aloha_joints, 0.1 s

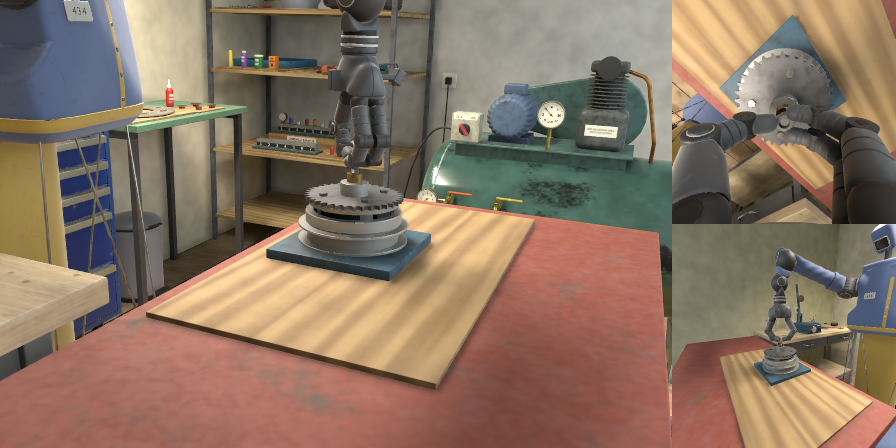R joints 118 33 -128 101 -64 18 -154, 795 -231 158, 0 0 -100, 62 -79 0, 10, tips 0 -20 159, 15 12 161, -15 13 160. Torso joints 716. Camera 1045 -1259 374, -25 92 -29, 96 27 3
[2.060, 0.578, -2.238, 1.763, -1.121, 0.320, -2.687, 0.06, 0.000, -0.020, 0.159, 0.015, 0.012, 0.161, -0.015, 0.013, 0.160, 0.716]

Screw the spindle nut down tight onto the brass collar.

[2.053, 0.579, -2.240, 1.762, -1.117, 0.313, -2.687, 0.00, 0.000, -0.016, 0.157, 0.015, 0.009, 0.160, -0.015, 0.010, 0.158, 0.716]
